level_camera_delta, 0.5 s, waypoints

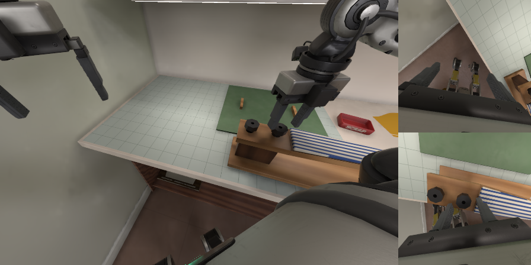R 215 224 248, 0 100 -1, 99 0 12, 54. L -235 127 199, 0 100 0, 90 0 43, 110. Base. Camera 396, 0 72 69, 100 0 0

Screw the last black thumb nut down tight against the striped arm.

R498524500500460500500 L500500500
